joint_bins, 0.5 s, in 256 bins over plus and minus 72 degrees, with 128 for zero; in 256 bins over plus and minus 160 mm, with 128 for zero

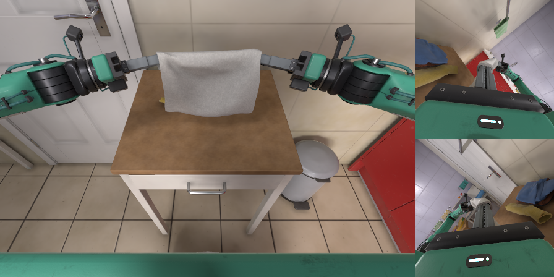R joints 84 67 -88 121 8 11 117, 562 -127 1040, 40 91 0, 70 -31 -64, 2. L joints 88 66 -94 122 20 12 106, 559 123 1039, 40 -92 1, -70 -30 64, 3. Torso joints 516. Base. Head 0 52. Camera 129 0 1300, 61 0 -79, 0 -100 0

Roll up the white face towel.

112 128 144 135 147 107 139 0 103 128 156 135 149 106 135 1 128 128 128 128 128 128
